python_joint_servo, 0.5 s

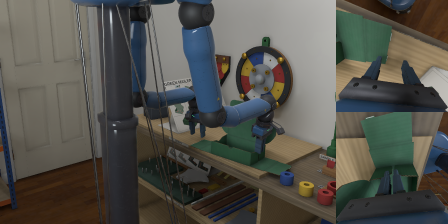R joints -8 8 86 9 -90 -99, 491 -126 80, 5 16 -99, -95 -29 -9, 11. L joints 1 -9 101 -2 -85 16, 410 231 60, 13 4 -99, -30 96 0, 56. Torso joints 784. Base. Camera -583 -1170 685, 48 83 -29, 86 -50 0
right.servo_j([-0.135, 0.139, 1.504, 0.149, -1.577, -1.735])
right.gripper.move(0.011)
left.servo_j([0.022, -0.150, 1.765, -0.036, -1.482, 0.280])
left.gripper.move(0.056)
torso.move(0.784)
base.move(0.000, 0.000, 0.000)

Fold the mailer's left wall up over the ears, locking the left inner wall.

right.servo_j([-0.135, 0.141, 1.469, 0.149, -1.553, -1.739])
right.gripper.move(0.013)
left.servo_j([0.124, -0.076, 1.680, -0.017, -1.609, 0.175])
left.gripper.move(0.046)
